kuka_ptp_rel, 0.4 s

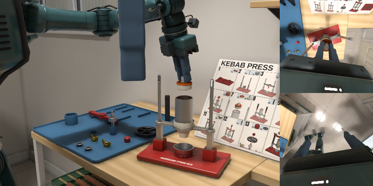R joints -19 122 33 112 -58 88 -145, 378 -325 383, 0 0 -100, 0 -100 0, 110. L joints 83 42 -76 97 -109 98 81, 527 219 255, 22 12 -97, 48 -88 0, 17. Torso joints 478. Base. Camera 376 -652 425, 3 97 -24, 100 -3 -2

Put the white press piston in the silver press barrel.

L: PTP_REL {A1 -0.98, A2 -0.32, A3 -0.61, A4 -0.24, A5 -0.91, A6 -1.11, A7 -0.31}
L: GRIP(8.8)
